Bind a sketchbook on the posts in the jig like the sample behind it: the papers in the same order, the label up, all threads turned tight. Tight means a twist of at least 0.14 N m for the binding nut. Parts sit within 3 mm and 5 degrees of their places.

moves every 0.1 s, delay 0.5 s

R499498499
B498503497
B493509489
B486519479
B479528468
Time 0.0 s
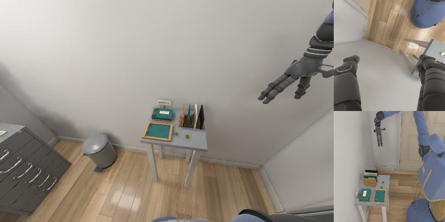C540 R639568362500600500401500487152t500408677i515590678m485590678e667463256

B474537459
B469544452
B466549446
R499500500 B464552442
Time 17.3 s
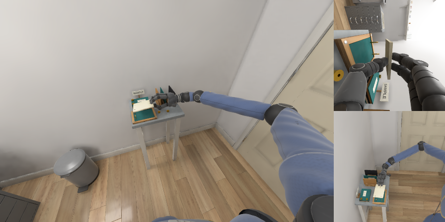C540 R475616413404505474494400502002t500488675i515512677m485512678e636585351

hold
R498501501500499498500
R498503502499499497500
R497504502499499497500
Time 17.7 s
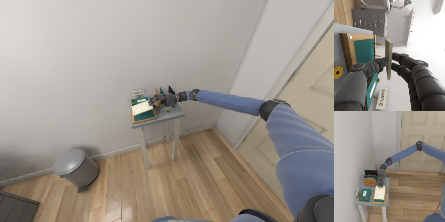C540 R474617413405506469494400497002t500488675i515512677m485512678e634583353

R498507501
R498507501500500498500
R499506499
R499503499
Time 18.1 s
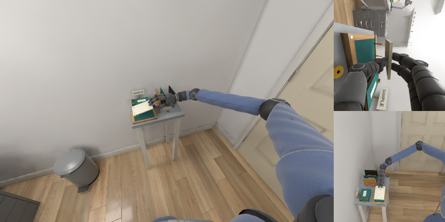C540 R474618414406508468492400498002t500488675i515512677m485512678e633582354

R499501499501500499500
hold
hold
hold
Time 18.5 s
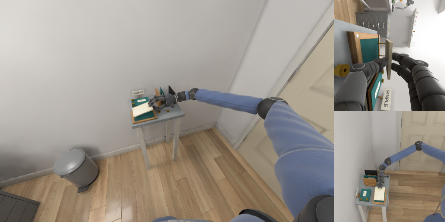C540 R473622414406511468489401498002t500488675i515512677m485512678e632581355

hold
R499499498500500499500t500509496i500492497m500491496
R499499498501500497500t500501500i500499500m500499500
R498498499502500496500t500499500i500501500m500502500
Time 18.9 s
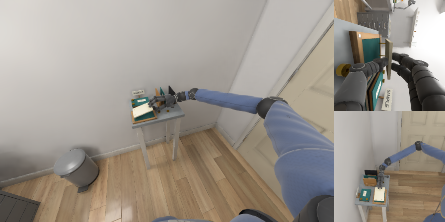C540 R473622414406512468488401498002t500488675i515512677m485512678e632581355

R498498499502500494500t500498500i500503500m500503500
R497500498502500493500t500497499i500503499m500503499
R497501499503500492500
R498502498503500491500t500498500i500502500m500502500
R498501498503500490500
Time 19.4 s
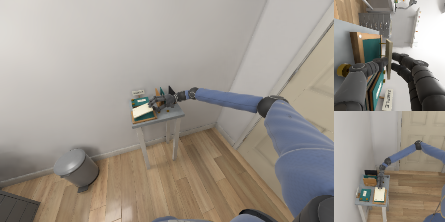C540 R473623414407516468485401496005t500486676i515513678m485514678e632578356

R497503498504500489500e493476508
R497503499504500489500
R497502498503500490500
R497502498503499490500
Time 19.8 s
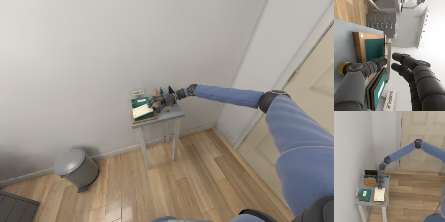C540 R472624414409527469474404493011t500483675i515516677m485516677e631571358

R497502499504499490500
R499502499503500491500
R504501500502500494500
R509499502502500496500t500501499e500487500
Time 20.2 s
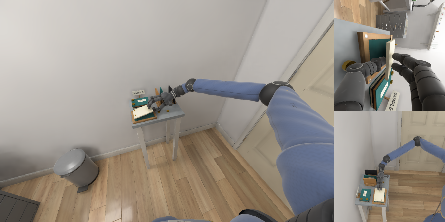C540 R472626413414542471460409489012t500482676i515517677m485517678e628562361

R512497504501500498500
R514496504
R516494504499501500500
R517490504497504501500t500500501i500501500m500501500
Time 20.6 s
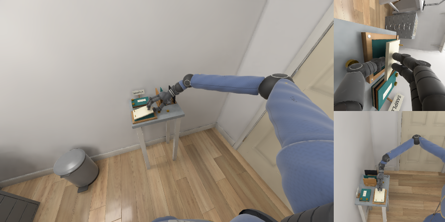C540 R473628414420553472449415485012t500482676i515517677m485517678e625555363

R517489502494509501500t500499501
R516489501491514502500t500498501i500501500
R515490500489518503500t500498501
R515492499488521504500i500501501
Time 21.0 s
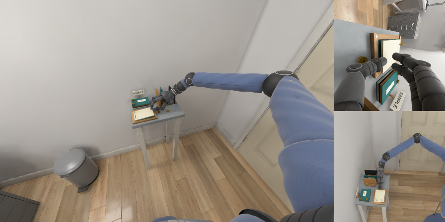C540 R479626416420553473448416486011t500483675i515517677m485517678e628552362

R515493498487521504500m500501501e533520473
R514493499487521505500t500499500i500501500
R513493499487521505500
R514494500487521506500
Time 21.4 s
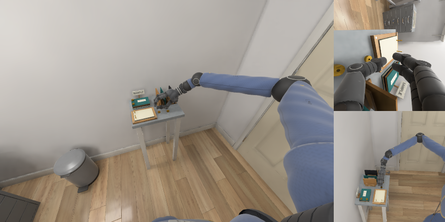C540 R485622417415549483450414505014t500481676i515518678m485518678e640558354

R514495500487521507500
R514497501487521508500
R513497501488520509500e520514475
R513497501489520510500
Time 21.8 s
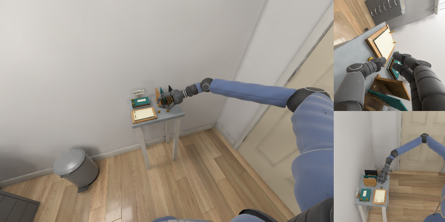C540 R491619418409542502462415537016t500480676i515518678m485519678e653565342

R513498502489520510500
R512500502489520511500
R512500503490520512500
R512502504490520512500
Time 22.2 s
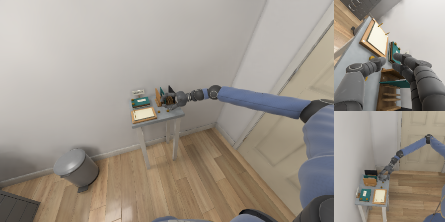C540 R498618419409534523486422561016t500480676i515519678m485519679e662572332

R512502505491519513500e506515486
R512503504491519514500e503515489
R511504505492519514500
R511505506493519515500
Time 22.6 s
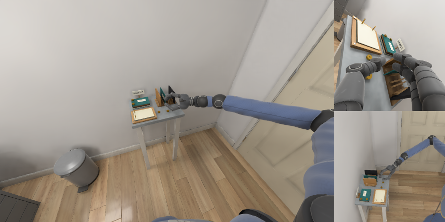C540 R504618422415525547522436574016t500480676i515519678m485519679e668578323

R510506507494519516500
R510507508495519516500
R510508508496519516500
R510509508497519517500e483535502
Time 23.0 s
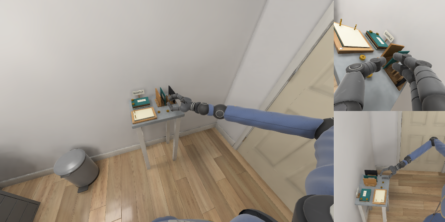C540 R510619425425518564550451572016t500480676i515519678m485519679e669584318

R510510509497519517500
R509510510498518517500
R507508508499515514500
R505505506499512510500
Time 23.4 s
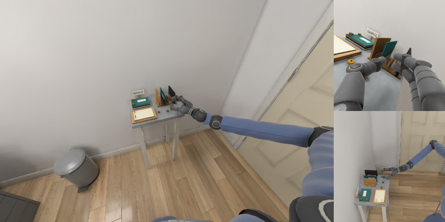C540 R516623429445508583580476555016t500480676i515519678m485519679e666596317

R501502503500507505500
hold
hold
R499498499
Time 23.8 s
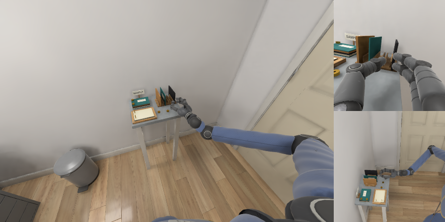C540 R521627434465501594593498535016t500480676i515519678m485519679e657611318

hold
R498498502
R497498507
R496497512
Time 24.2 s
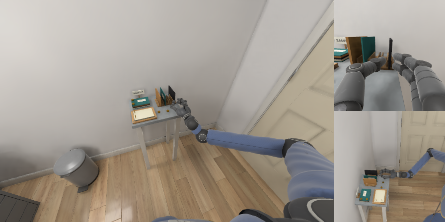C540 R522627434468500595595500532016t500480676i515519678m485519679e654616318

R495497515501499500500e497495508
R494497514
R495497513
R496498509
R497498506
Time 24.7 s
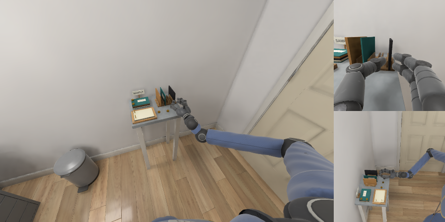C540 R521627438469500595595500531016t500480676i515519678m485519679e653616320

hold
hold
hold
Rt500504500i500496500m500494499
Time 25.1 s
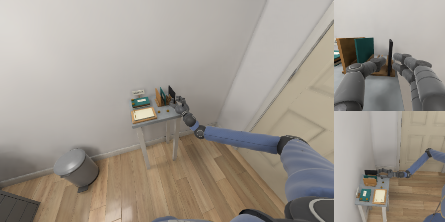C540 R519627443468499595595500532016t500480676i515519678m485519679e651615323

hold
Rt500504500i500496500m500494500
Rt500504500i500495500m500495500
Rt500504500m500495500
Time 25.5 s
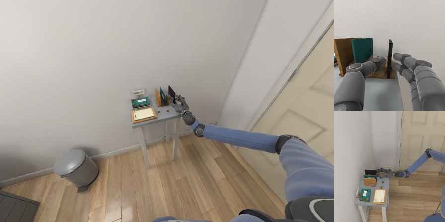C540 R519626444468499595595500532016t500480676i515519678m485519679e650615323

Rt500499500i500495500m500501500
Rt500504498i500497499m500496498
Rt500513494i500492496m500489495
Rt500521491i500487494m500483493
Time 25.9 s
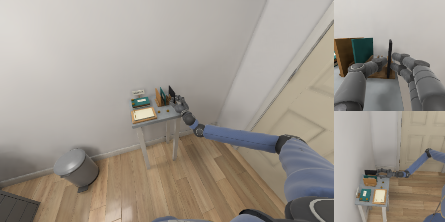C540 R519626444468499595595500532006t500485677i515513678m485513679e650615323

Rt500521490i500485493m500482492
R499497499
R499493499
R500482497
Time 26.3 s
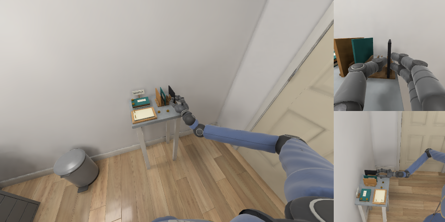C540 R519626444468499595595500532004t500485676i515512678m485512678e650615323

R501469494e509484501
R502459491e512478502
R502451489500499499500e515476500
R500452488501497498500e516475499
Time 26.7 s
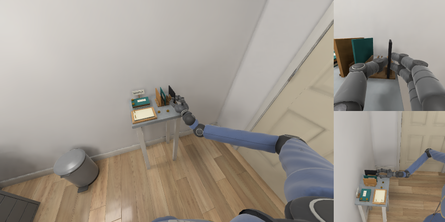C540 R519626444468499595595500532002t500487676i515512678m485511678e650615323

R498458488503495496500e518473497
R494468487504492493500
R491478486505488490500
R487487486507485487500
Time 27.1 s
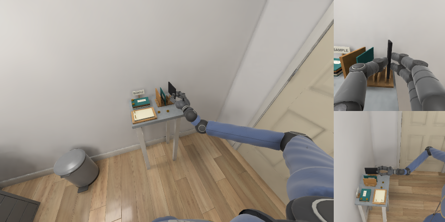C540 R520607440467500594594499533002t500487676i515512678m485511678e655607324

R486493487509483485500
R484498487510482485500
R483500487510481486500
R483502487511481486500e509481497
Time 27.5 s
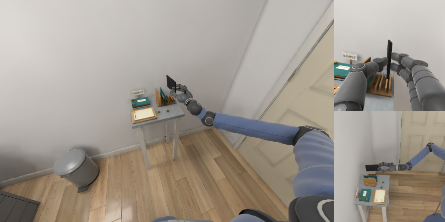C540 R517596436457499590590488543002t500487676i515512678m485511678e662596323

R483502488512481486500
R482503489513481487500
R482505490514481488500
R482506490515481489500
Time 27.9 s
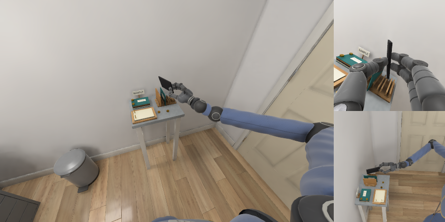C540 R510595430436499577572464559002t500487676i515512678m485511678e667589320

R482507490515481490500
R481508491516481492500
R481508492517481493500e487495518
R481510493517481494500e485496520
